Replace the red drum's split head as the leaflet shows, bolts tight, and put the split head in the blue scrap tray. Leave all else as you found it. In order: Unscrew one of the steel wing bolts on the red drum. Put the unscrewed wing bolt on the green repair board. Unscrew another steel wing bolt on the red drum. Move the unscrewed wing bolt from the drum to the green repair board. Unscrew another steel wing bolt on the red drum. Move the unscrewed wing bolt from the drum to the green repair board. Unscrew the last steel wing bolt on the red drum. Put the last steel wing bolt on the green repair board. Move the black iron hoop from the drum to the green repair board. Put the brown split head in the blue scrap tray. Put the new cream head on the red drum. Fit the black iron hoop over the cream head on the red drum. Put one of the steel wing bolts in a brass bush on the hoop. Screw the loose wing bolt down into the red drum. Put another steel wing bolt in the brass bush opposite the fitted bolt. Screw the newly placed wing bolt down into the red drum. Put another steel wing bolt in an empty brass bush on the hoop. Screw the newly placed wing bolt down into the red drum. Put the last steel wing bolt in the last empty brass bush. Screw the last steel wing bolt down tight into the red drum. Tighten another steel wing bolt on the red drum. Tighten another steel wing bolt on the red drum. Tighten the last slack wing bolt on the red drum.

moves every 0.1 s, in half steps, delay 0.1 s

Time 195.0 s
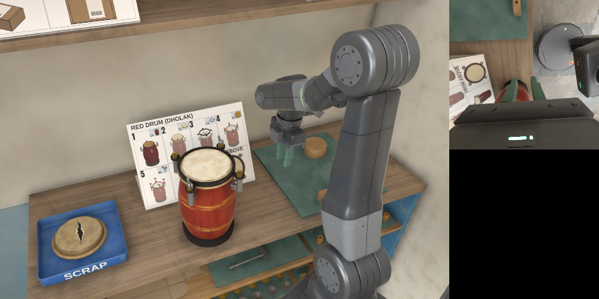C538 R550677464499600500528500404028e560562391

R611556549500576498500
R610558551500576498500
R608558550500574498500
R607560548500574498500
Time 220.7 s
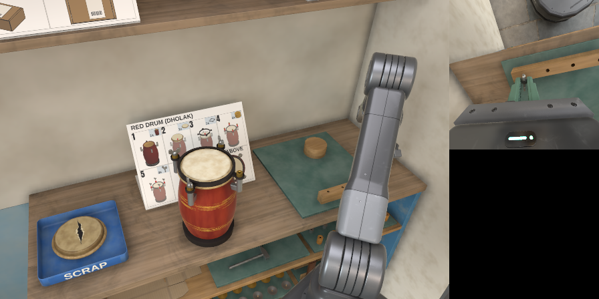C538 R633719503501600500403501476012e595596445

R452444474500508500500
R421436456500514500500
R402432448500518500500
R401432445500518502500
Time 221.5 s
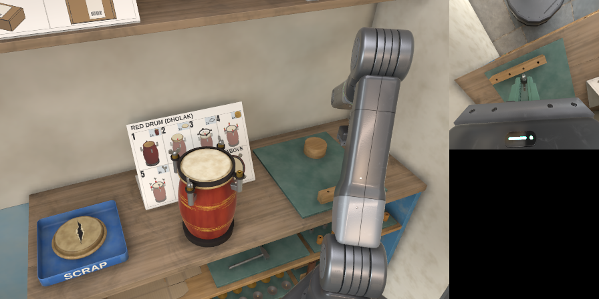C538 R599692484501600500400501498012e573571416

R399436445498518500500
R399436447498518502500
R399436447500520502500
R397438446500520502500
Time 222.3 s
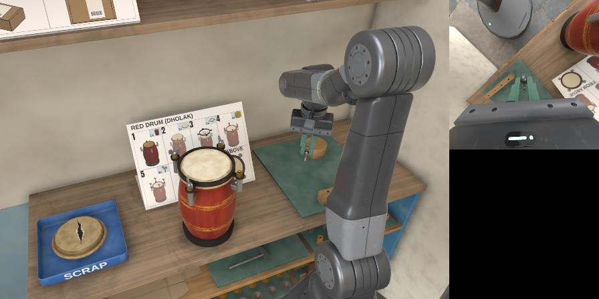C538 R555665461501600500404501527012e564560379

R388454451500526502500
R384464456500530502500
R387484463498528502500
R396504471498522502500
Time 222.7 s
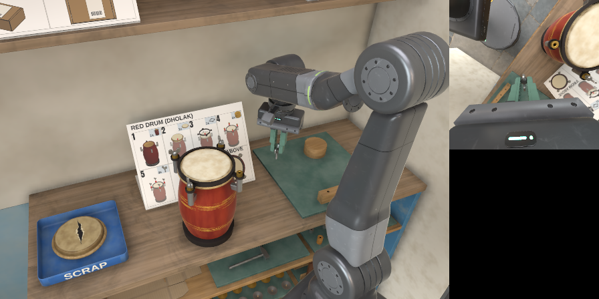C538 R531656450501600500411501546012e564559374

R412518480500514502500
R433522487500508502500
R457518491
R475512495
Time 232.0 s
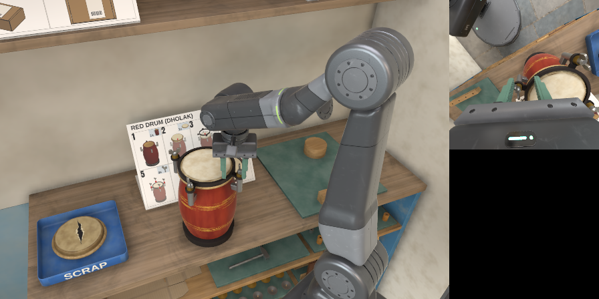C538 R506670440501600500400501500042e553561380

R471500523500494500500
R494500531500494502500
R506500540500494502500
R509500547500494500500
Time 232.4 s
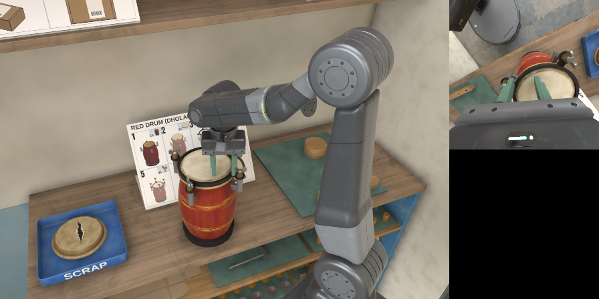C538 R501670445501600499400500496042e549562385

R513500535502494500500
R524500515502494500500
R539498498500494500500
R547498487500494500500
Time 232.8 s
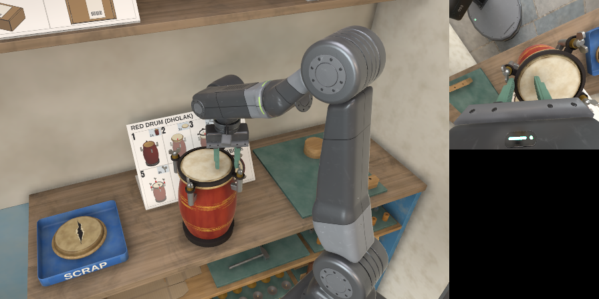C538 R505670451500600500400500492042e550562386

R533498476500494500500
R511498466500494500500
R501500455500494498500
R500500449500494498500
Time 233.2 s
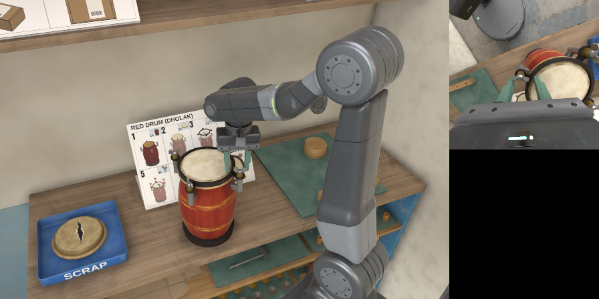C538 R510670446500600500401500487042e555561381

R493500462
R488498487
R504500519
R524500542
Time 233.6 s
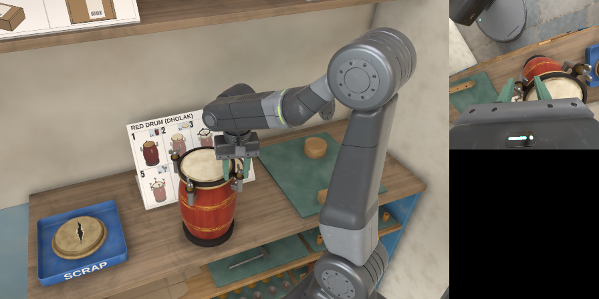C538 R509670440501600500401501485042e555560380

R522500533
R508498512
hold
hold
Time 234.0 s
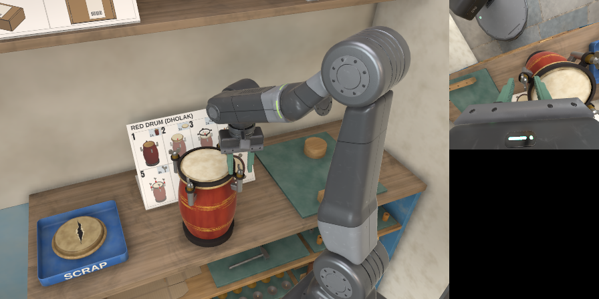C538 R512670446500600500401500485042e555561381

R502500498
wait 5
R500500500500500500492
hold
hold
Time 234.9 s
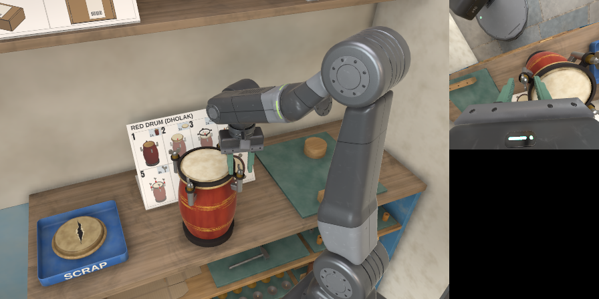C538 R512670446501600500401501485042e555561382

hold
R500500498500500500492
hold
R500500498500500500492
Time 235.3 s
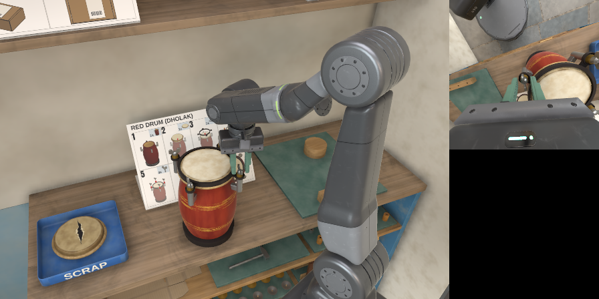C538 R512671446501600500401501485026e555561382

hold
R500498500500500500492
hold
R500498500500500500494
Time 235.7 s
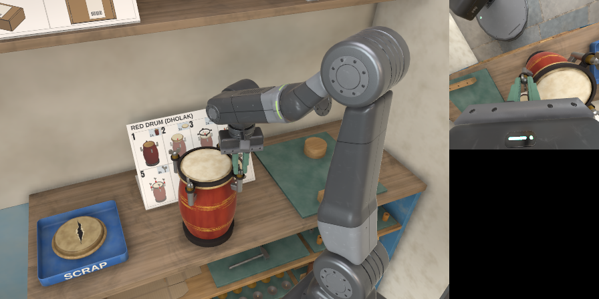C538 R512671446501600500401501485013e555561382

hold
R500498500500522500500
R500498500500562500500
R500498500500590500500
R500498500502598500500
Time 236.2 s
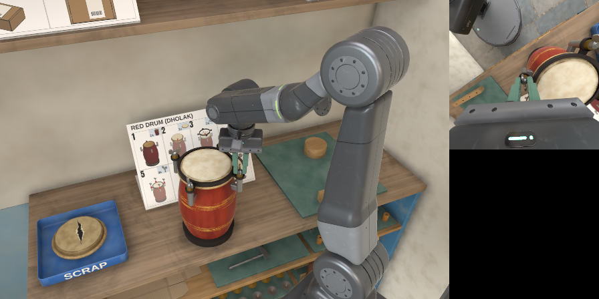C538 R512671446501600499403501524013e554561382

R500498500502600500500
R500498500500600500500
R500498500500600500500
R500498500500600500500
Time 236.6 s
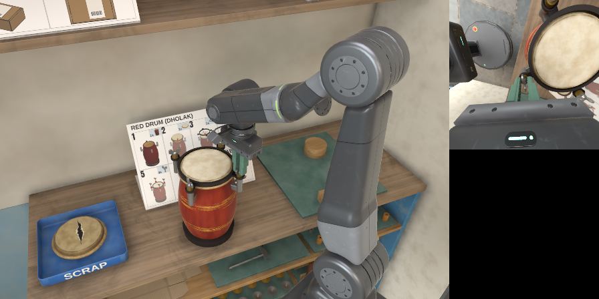C538 R512671446500600499446501584013e555561382

R500498500502600500500
R500498500502602500500
R500498500500580500500
R500498500500540500500
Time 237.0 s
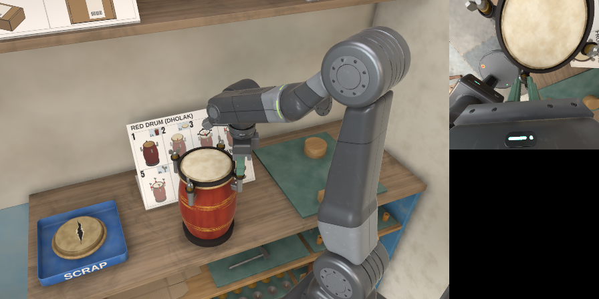C538 R512671446500600499511501599013e555561382

hold
hold
R500498500500502500529
hold
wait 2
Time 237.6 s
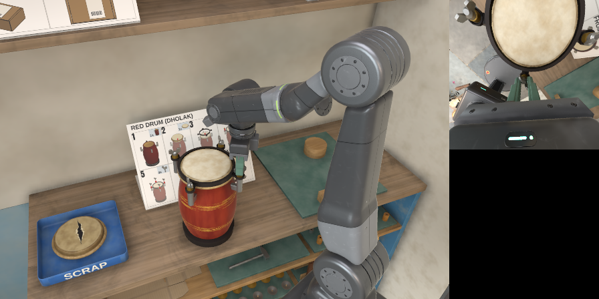C538 R512671446500600499515501599013e555561382

hold
hold
R502500498500494500500
R502500498500456500500
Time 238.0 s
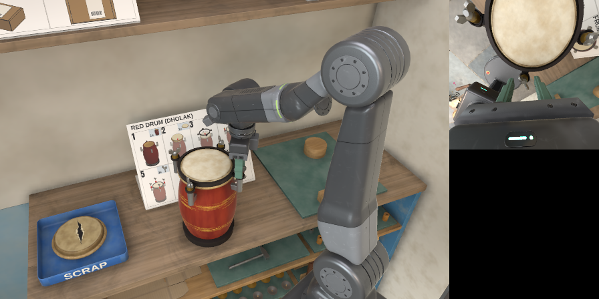C538 R512670446500600500514500599042e555561382

R500500498500418500500
R500500498500400500500
R500500498500396500500
R500500500500396500500
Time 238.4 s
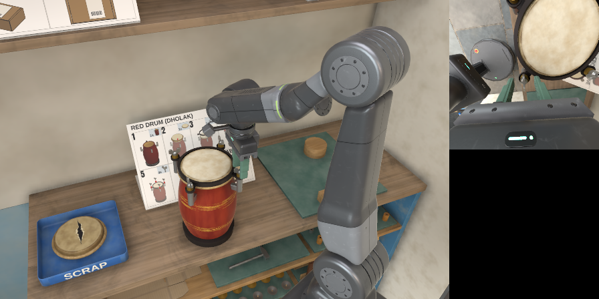C538 R512671446500600500448500585042e555561382

R500498500500396500500
R502498498500396500500
R502500498500396500500
R500500500500396500500
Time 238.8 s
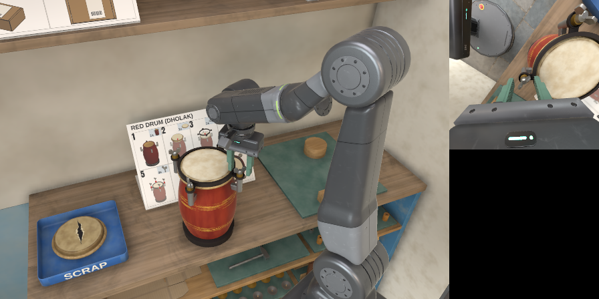C538 R512671446500600500403500523042e555561381

R500500500498396500500
R500498500500396500500
R502498498500396500500
R502500498500396500500
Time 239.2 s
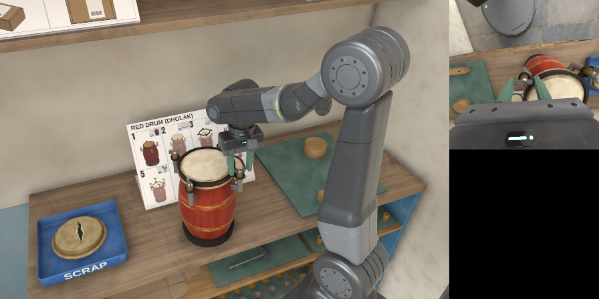C538 R512670446500600500415501447042e555561381

R500500500500396500500
R500500500500396500500
R500498498500404500492
R500498498500440500500
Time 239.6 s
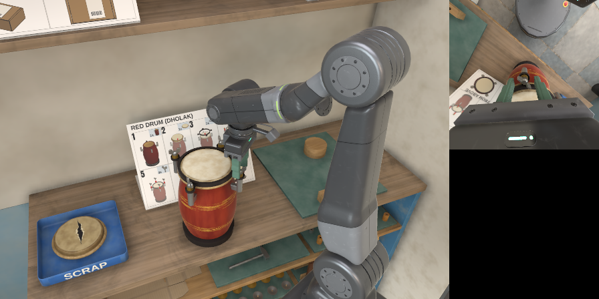C538 R512671446500600500475500403042e555561381

hold
hold
R502500500500500500492
hold
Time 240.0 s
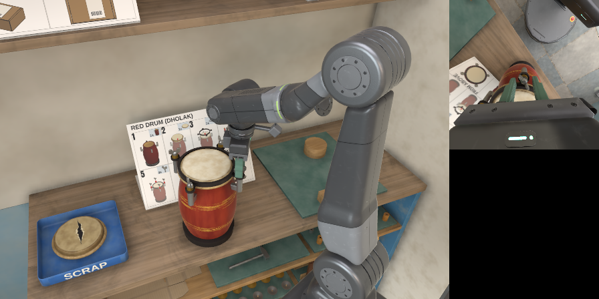C538 R512670446500600500484500401026e555561381

R500500500500500500492
hold
R500500498500500500492
hold
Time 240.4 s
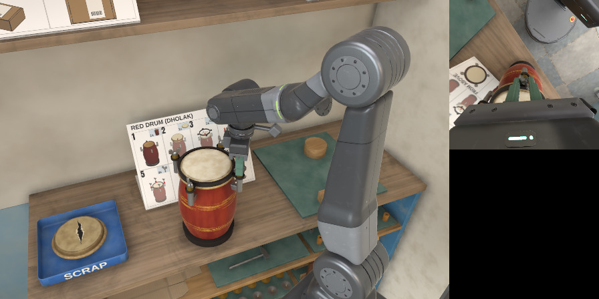C538 R512671446500600500484500401014e555561381

R500498500500502500494
hold
R500498498500504500500
R500498498500524500500
R500498498500548500500
R500498498500558500500
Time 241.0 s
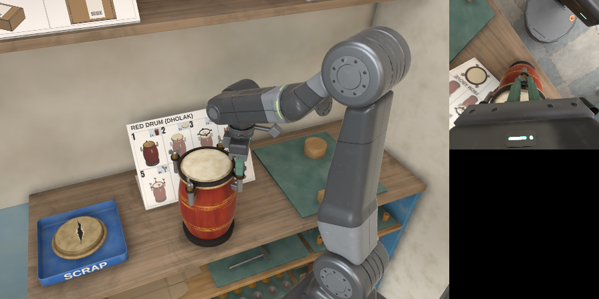C538 R512671446500600500474501403013e555561381

R500498498500556500500
R500498498500538500500
hold
hold
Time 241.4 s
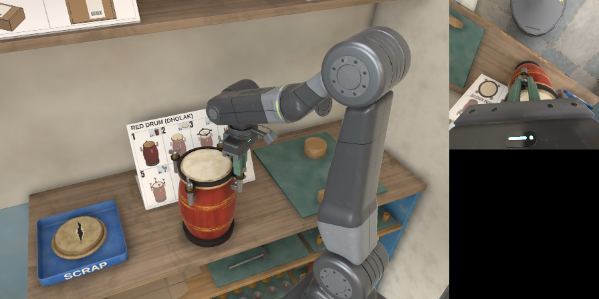C538 R512671445501600500447501415014e555561381

hold
R502498502500506500516
hold
hold
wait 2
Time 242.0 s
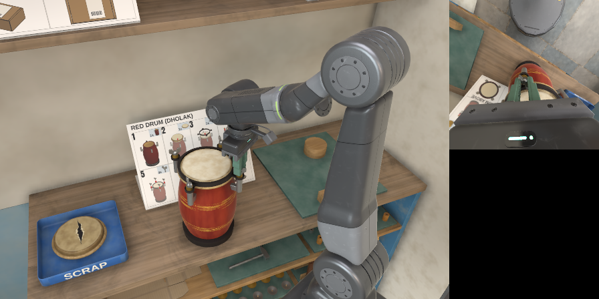C538 R512670446501600500446501416026e555561381

R502500498
R502492498
R500478498
R500468498
